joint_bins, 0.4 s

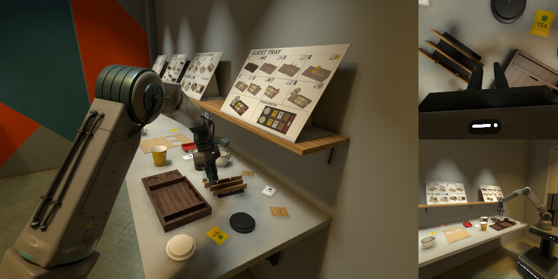R joints 54 33 7 88 -23 64 -73, 373 -459 848, -23 -16 -96, -59 81 1, 20. Torso joints 355. Base. Camera -189 -152 1264, 83 -42 -37, -45 -90 2

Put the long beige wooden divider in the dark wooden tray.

137 151 139 101 98 101 49 47 128 128 128 128
